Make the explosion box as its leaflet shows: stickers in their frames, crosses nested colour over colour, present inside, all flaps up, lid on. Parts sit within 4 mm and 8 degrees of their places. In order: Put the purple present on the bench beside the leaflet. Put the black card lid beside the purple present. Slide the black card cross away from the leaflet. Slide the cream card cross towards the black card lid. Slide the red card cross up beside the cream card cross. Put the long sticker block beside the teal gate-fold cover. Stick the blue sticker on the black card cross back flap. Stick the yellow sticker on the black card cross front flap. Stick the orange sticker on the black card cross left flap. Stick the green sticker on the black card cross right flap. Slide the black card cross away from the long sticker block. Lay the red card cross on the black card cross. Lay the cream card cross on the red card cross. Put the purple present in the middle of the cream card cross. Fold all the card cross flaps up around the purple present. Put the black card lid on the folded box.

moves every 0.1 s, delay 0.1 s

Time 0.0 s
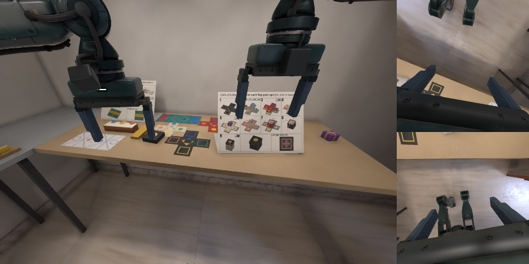C530 R537530317499600499600501506110e596490273 L457543316500600501400500493110e397502274

hold
R500499500 L500499500
R500495500e500495500 L500495500e500495500
R500489500e500489500 L500489500e500489500
R500484500e500483500 L500484500e500483500
R500480500e500480500 L500480500e500480500
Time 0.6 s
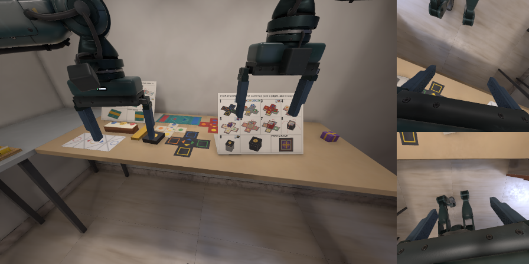C530 R537530317499600499600501506110e596490273 L457542316500600501400500493110e397502274

R500476500e499479500 L500476500e501478500
R500476500e499479500 L500476500e501479500
R500477500e499479500 L500477500e501479500
R500479500e500480500 L500479500e500480500
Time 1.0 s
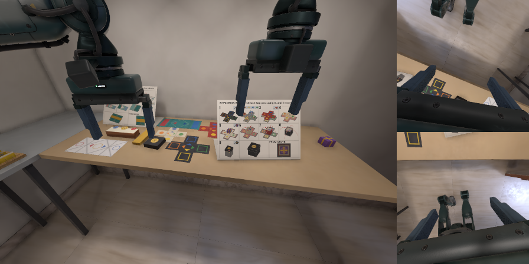C530 R537529317499600499600501506110e596489273 L457541316500600501400500493110e397501274

R500479500e500480500 L500479500e500480500
R500481500e500480500 L500481500e500481500
R500481500e500480500 L500481500e500480500
R500481500e500480500 L500481500e500480500
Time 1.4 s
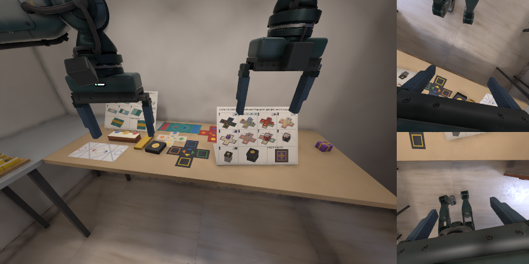C530 R537528317499600499600501506110e596489273 L457541316500600501400500493110e397501274

R500480500e500480500 L500480500e500480500
R500481500e500480500 L500481500e500480500
R500480500e500480500 L500480500e500480500
R500479500e500480500 L500480500e500480500
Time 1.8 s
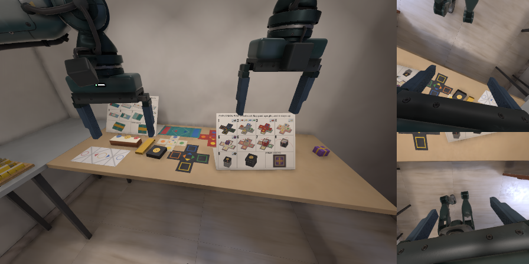C530 R537529317499600499600501506110e596489273 L457541316500600500400500493110e397501274

R500479500e500480500 L500480500e500480500
R500481500e500480500 L500480500e500480500
R500482500e500480500 L500481500e500480500
R500481500e500480500 L500481500e500481500
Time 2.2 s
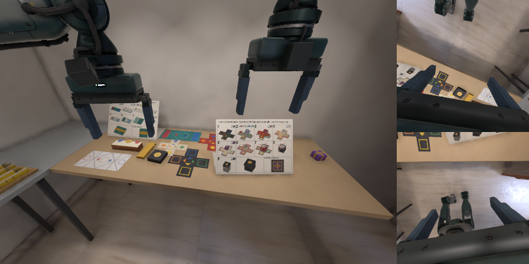C530 R537528317499600499600501506110e596489273 L457541316500600500400500493110e397501274

R500481500e500481500 L500481500e500481500
R500480500e500481501 L500480500e500481500
R500481500e500481501 L500481500e500481500
R500484500e501481500 L500484500e499482500
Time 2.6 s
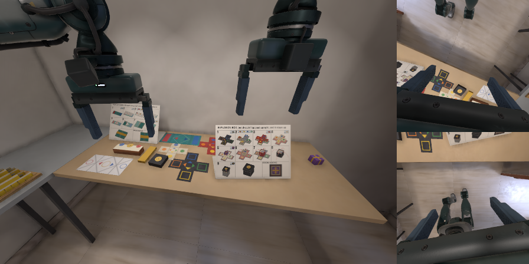C530 R537529317499600499600501506110e596489273 L457541316500600501400500493110e397501274

R500488500e502483500 L500488500e498483500
R500493500e501489500 L500493500e499490500
L500498500
hold
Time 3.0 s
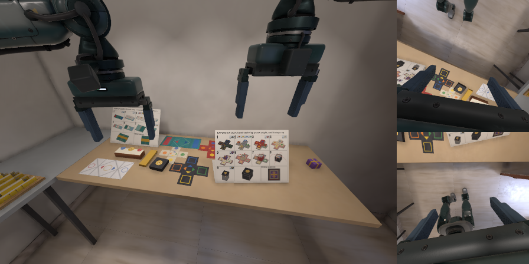C530 R537531317499600499600501506110e597490273 L457543316500600501400500493110e397502274

hold
hold
hold
B501499500
B505496500
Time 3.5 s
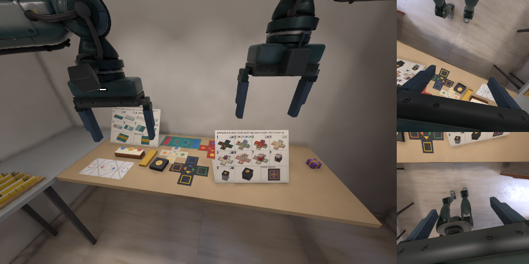C530 R537530317499600499600501506110e596490273 L457543316500600501400500493110e397502274

B511491500
B517486500
B522481500
B527477500
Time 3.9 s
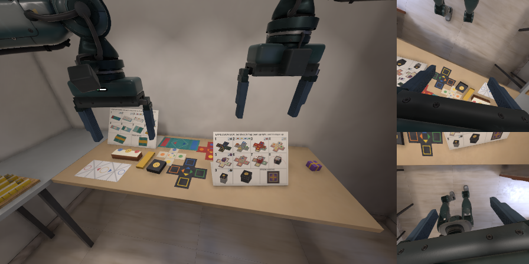C530 R537530317500600499600501506110e596490272 L457543316500600501400500493110e396502273

B531474500
B535470500
B539468500
B541466501
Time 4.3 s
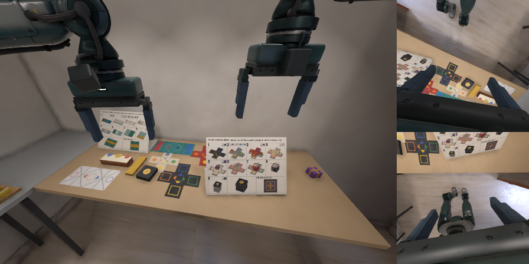C530 R537530317500600499600501506110e595490271 L457543316500600501400500493110e395502272

B543464501
B543464500
B543464500
B542465500
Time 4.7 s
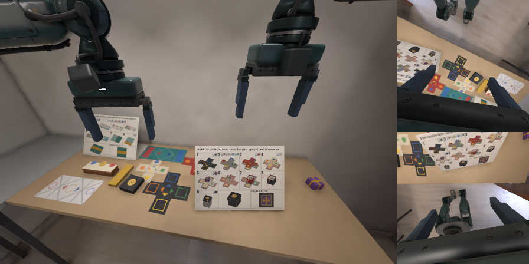C530 R537530317499600499600501506110e594490271 L457543316500600501400500493110e395502271

B540466500
B538468500
B534471500
B530474500
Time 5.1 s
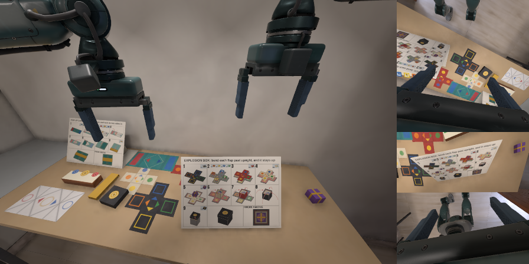C530 R537530317499600499600501506110e595490271 L457543316500600500400500493110e395502272

B526478500
B522483500
B516487500
B510492500
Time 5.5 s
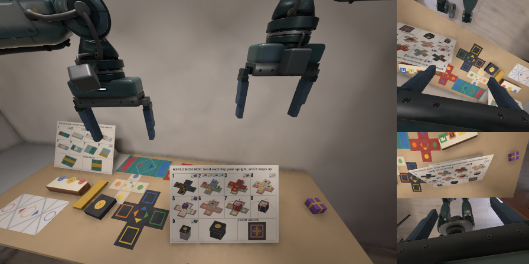C530 R537530317499600499600501506110e595490272 L457543316500600500400500493110e396502273

B504496500
hold
hold
hold
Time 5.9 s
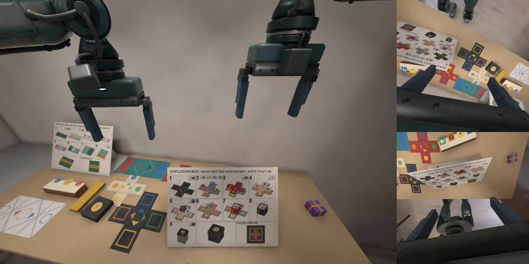C530 R537530317499600499600501506110e596490273 L457543316500600501400500493110e397502274

hold
hold
R499500500500500501500
R496502499499501502500
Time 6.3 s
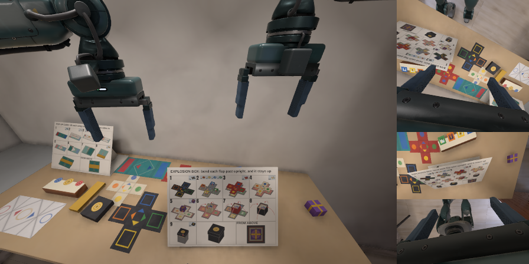C530 R537530317499600499600501506110e596490273 L457543316500600501400500493110e397502274

R492505498497502505500
R488507498495503508500
R484508496494504511500
R479508495492505513500
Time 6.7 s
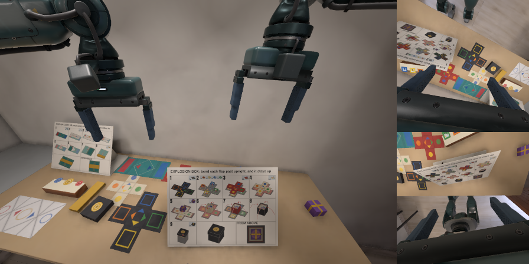C530 R533533316490599494599510502110e597491275 L457543316500600501400500493110e397502274

R475508494490507515500e507516513
R472506493487509518500e509519514
R471503492484511520500e510521513
R470499491481513521500e510523512
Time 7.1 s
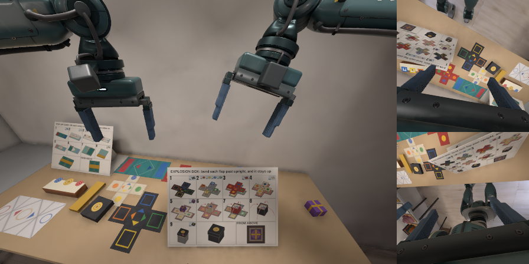C530 R522535313465591480593533487110e600498280 L457543316500600501400500493110e397502274

R469495492478515522500e511525512
R470489495474517522500e512528512
R473483500470519523500e512530511
R478479506466521523500e514533508
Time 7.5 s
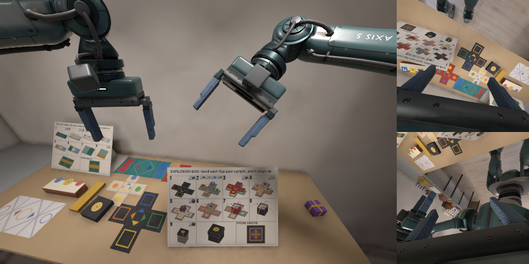C530 R508532310432564464572549450110e604508285 L457543316500600501400500493110e397502274

R484475513462522522500e515535506
R491473521458523522500e515536503
R499474531455523521500e516537499
R508478540451522521500e515538497
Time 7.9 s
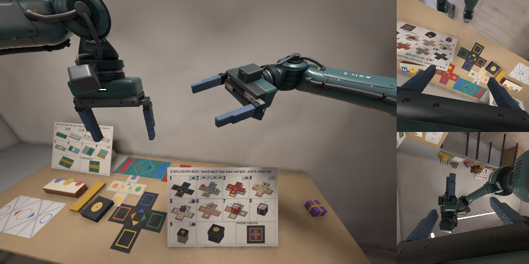C530 R503521318406515469534522408110e610523288 L457543316500600501400500493110e397502274

R518485549447521520500e515536493
R528496556445521520500e515534489
R536508560443520520500e516533485
R542522560442518521500e515531483
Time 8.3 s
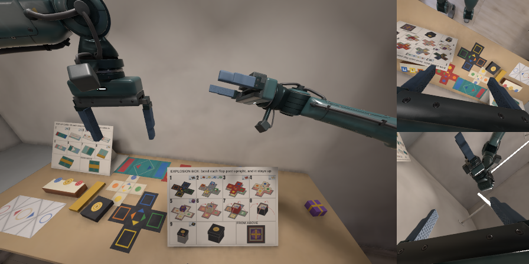C530 R512516340404474507507450414110e617538285 L457542316500600501400500493110e397502274

R548537558441518521500e514528480 Le501502501
R552551552441517521500e514525477
R554563542442517522500e514521474
R554574531442517522500e513517473
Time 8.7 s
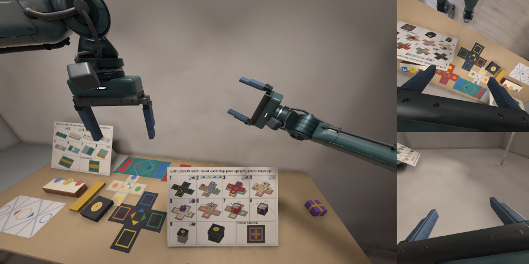C530 R534534365422475557519403483110e623550276 L457542316500600501400500493110e397502274

R554580519444517521500
R554583509446519519500
R554583499449521516500
R557581490453522512500e507504479
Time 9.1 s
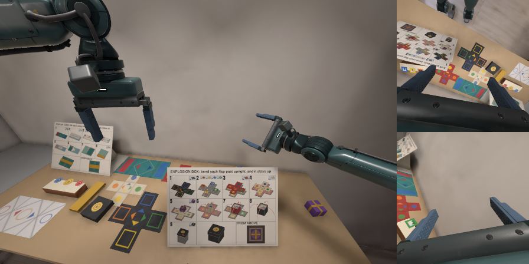C530 R558570371444516581552430550110e628556265 L457543316500600500400500493110e397502274

R560576484457522508500e506503481
R561569478461522504500e505501483
R561559474465522500500e504499486
R564564468467520496500e503501488
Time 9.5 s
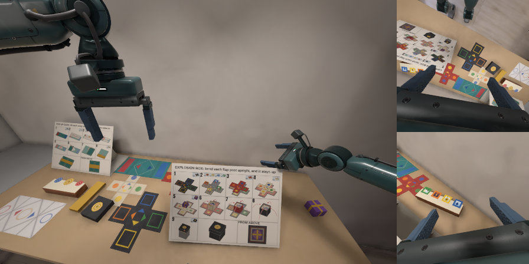C530 R583598364466560572578476557108e632557257 L457543316500600501400500493110e397502274

R562563465471517494500e502503490
R558559463475515492500e502503490
R550548465480515491500e502502490
R545521467483515492500e502497493
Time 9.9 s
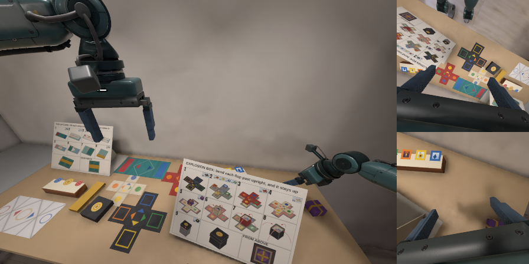C530 R608620348484589543591497541110e631557253 L457543316500600500400500493110e396502274

R538514466483513495500e502495493
R533511468484512496500e501497496
R528509470485511497500e501498496
R522506473487509498500e501498497
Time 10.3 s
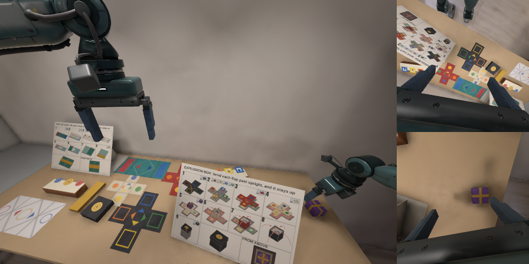C530 R624627333497598519598499522110e633557250 L457543316500600501400500493110e397502274

R518503477489508499500e501498496
R514501480490506499500e500501499
R510501485492505499500
R506501490495503500500
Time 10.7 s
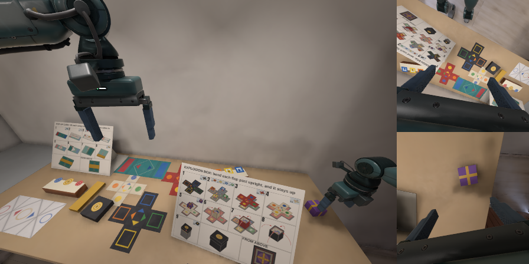C530 R631627323500600503599500511110e633556249 L457542316500600501400500493110e397502274

R503501494498502500500
R502500498
hold
hold
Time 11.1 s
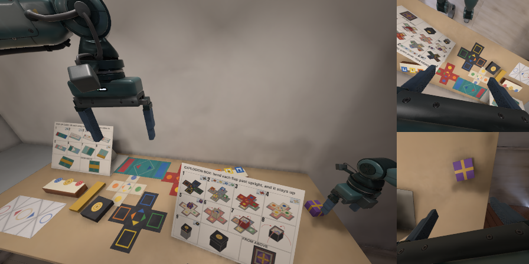C530 R633628321500600500600500508110e633555248 L457543316500600501400500493110e397502274

hold
R502510519500499500472
R505521537
R504529541499500500500
R504529536499500499500
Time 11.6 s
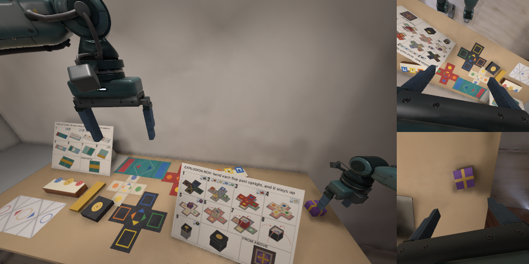C530 R634632329499600500600501509096e629567255 L457543316500600501400500493110e397502274

R501518521
R500506507
R501500501501499499500
hold
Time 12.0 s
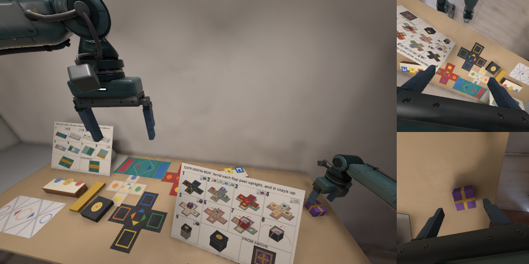C530 R635640338500600499600500509082e622576266 L457543316500600501400500493110e397502274

hold
R502513500500502500500
R503526500500503500500
R502527500
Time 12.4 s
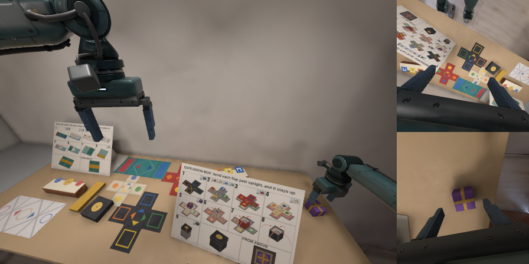C530 R636642338500600500600500508082e622576266 L457543316500600501400500493110e397502274

R501521500
R500519500
R500518500
R500511500
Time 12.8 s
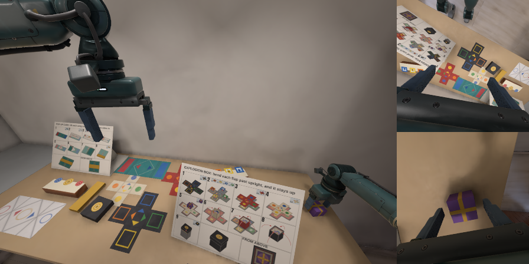C530 R636653338500600500600500507082e618581268 L457543316500600501400500493110e397502274

hold
hold
R500499500501500500495
hold
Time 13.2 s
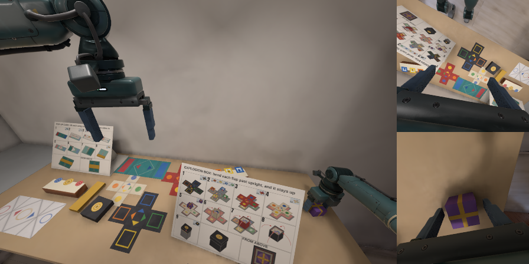C530 R636656338500600500600500507082e617582269 L457543316500600501400500493110e397502274

hold
R500500500499500500495
hold
R500501500500500500495
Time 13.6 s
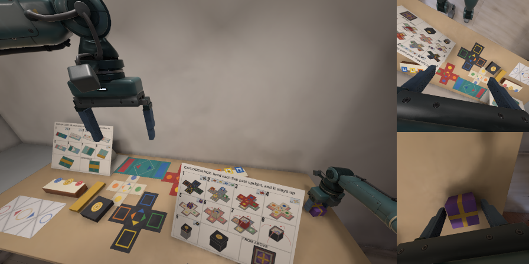C530 R636655338500600500600500507072e618582269 L457543316500600501400500493110e397502274

hold
R500500500500500500495
hold
R500500500500500500495
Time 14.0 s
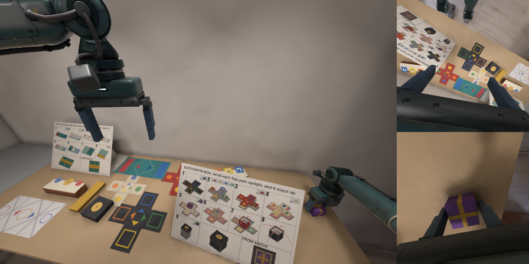C530 R636656338500600500600500507062e617582269 L457543316500600501400500493110e397502274

hold
R500500500500500500495
hold
R500500500500500500495
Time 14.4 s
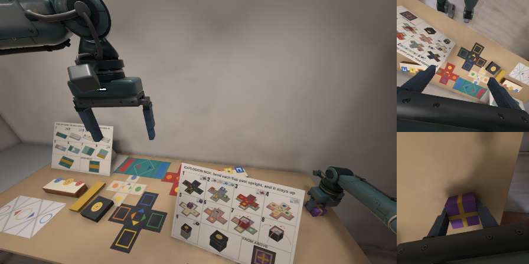C530 R636656338500600500600500507052e617582269 L457543316500600501400500493110e397502274

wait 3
R500500500500500500505
hold
hold
R500489500
R500476500
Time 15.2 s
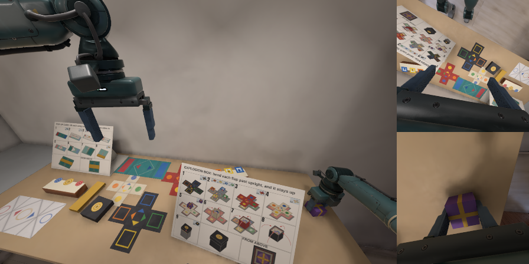C530 R636656338500600500600500507051e617582269 L457543316500600501400500493110e397502274

R500464499
R500456499
R499451498
R498451497
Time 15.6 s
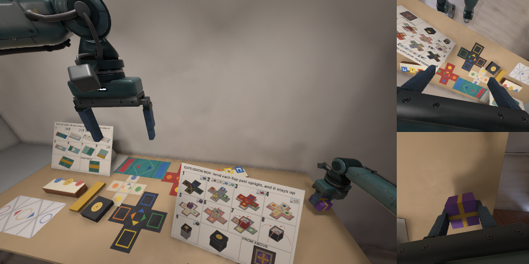C530 R636641338500600500600500507051e622576265 L457543316500600500400500493110e397502274

R496452494
R493453490
R491454487
R490455485
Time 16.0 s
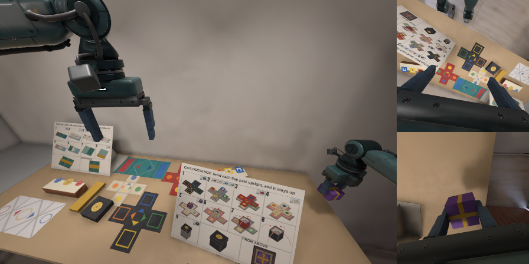C530 R634619336500600500600500507051e627568261 L457543316500600500400500493110e397502274

R489455484
R488456484
R488456484
R489455484
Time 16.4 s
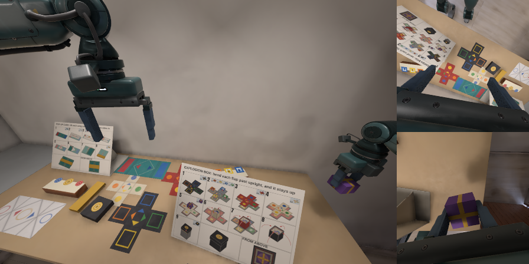C530 R629599329501600500600499507051e631558255 L457543316500600500400500493110e397502274

R489455484
R489458485
R493475491
R498492497
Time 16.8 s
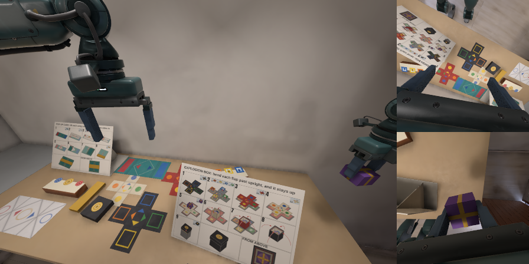C530 R624580322501600500600499507051e633552253 L457543316500600500400500493110e397502274

hold
hold
hold
B500502500
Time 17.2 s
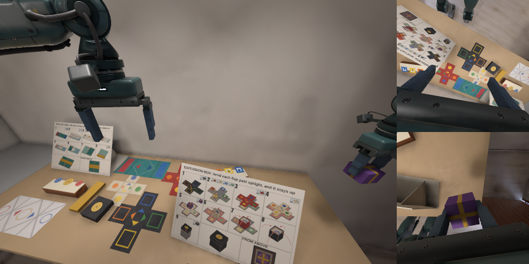C530 R624578321500600500600500507051e633552253 L457543316500600501400500493110e397502274

B500504499
B500507498
B500510497
B501512497
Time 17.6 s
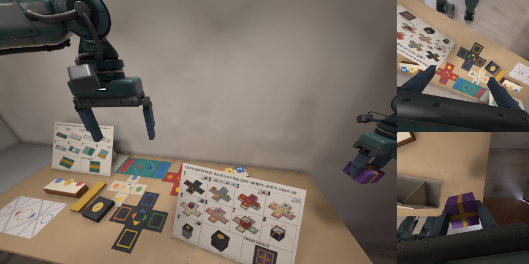C530 R624578321500600500600500507051e633552253 L457543316500600501400500493110e397502274

B501515496
B501518496
B502520495
B502522494
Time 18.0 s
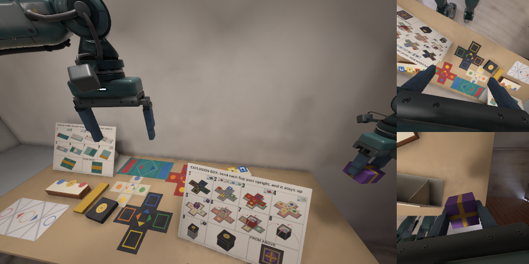C530 R624578321500600500600500507051e634552253 L457543316500600501400500493110e398502274

B502524493
B502527493
B502529493
B502531492
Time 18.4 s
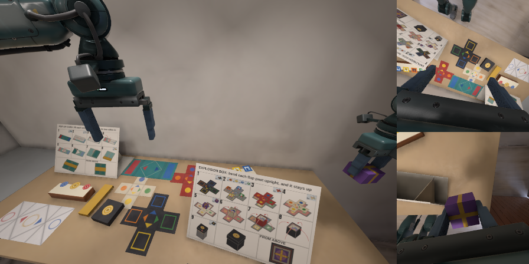C530 R624578321500600500600500507051e634552253 L457543316500600501400500493110e398502274

B502532491
B502533491
B503535491
B503536491
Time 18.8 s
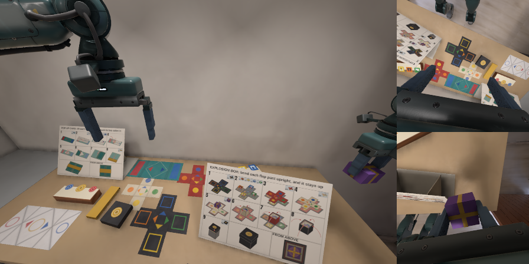C530 R624578321500600500600500507051e634552253 L457543316500600501400500493110e398502274

B503537491
B503538490
B503539490
B503539490
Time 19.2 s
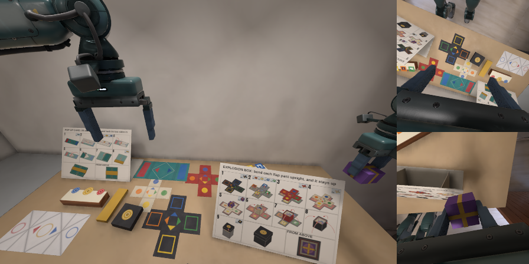C530 R624578321500600500600500507051e635552253 L457543316500600501400500493110e399502274

B503539490
B503539489
B503539490
B502538490
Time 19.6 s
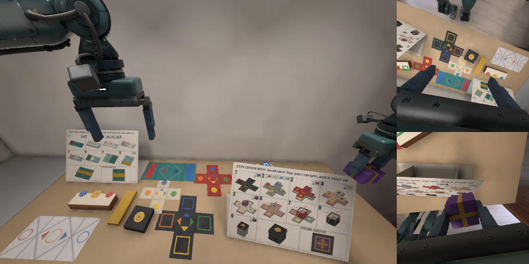C530 R624578321500600500600500507051e635552253 L457543316500600501400500493110e399502274

B502537490
B503537490
B503536491
B503534491
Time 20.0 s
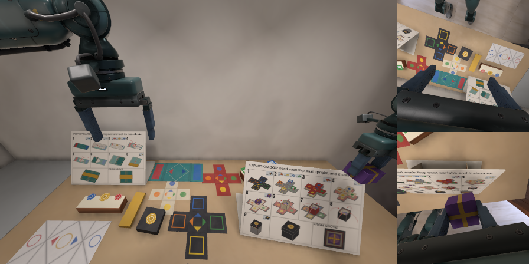C530 R624578321500600500600500507051e634552253 L457543316500600501400500493110e398502274

B502533491
B502532492
B502530493
B502528493
